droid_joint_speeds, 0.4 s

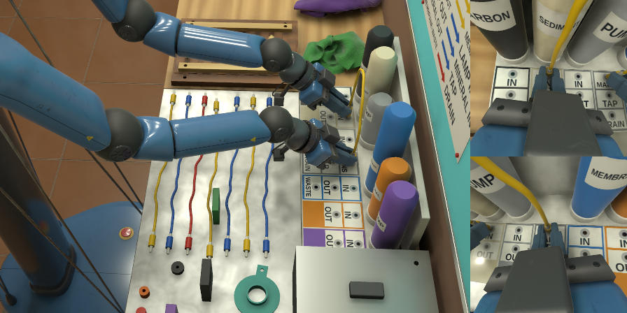R joints -21 26 55 -12 -32 16, 712 1 63, 75 17 -64, 21 -98 0, 11. L joints -6 19 67 1 -36 -1, 711 144 65, 76 -9 -64, -12 -99 0, 11. Torso joints 786. Base. Camera 528 -812 1111, -5 61 -79, 100 6 -2

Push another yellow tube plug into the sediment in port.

[0.00, 0.02, -0.06, -0.03, 0.03, 0.02, 1.00, 0.00, 0.02, -0.06, 0.00, 0.02, 0.00, 1.00, -0.001, 0.000, 0.000, 0.000]
